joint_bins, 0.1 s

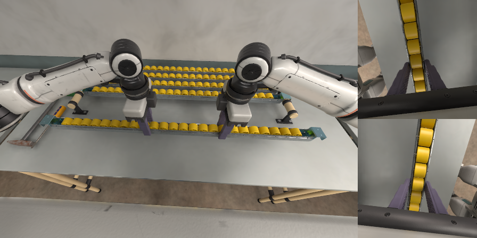R joints 69 36 -71 112 77 -102 -18, 406 -134 99, -1 0 -100, -100 1 1, 40. L joints 70 35 -73 111 78 -101 -18, 408 126 99, -1 0 -100, 100 -1 -1, 40. Torso joints 384. Base. Head 3 54. Camera 143 4 523, 58 3 -81, 5 -100 0

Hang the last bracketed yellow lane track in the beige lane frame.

132 122 129 109 127 128 116 58 132 122 129 109 127 128 116 0 128 128 128 128 128 128
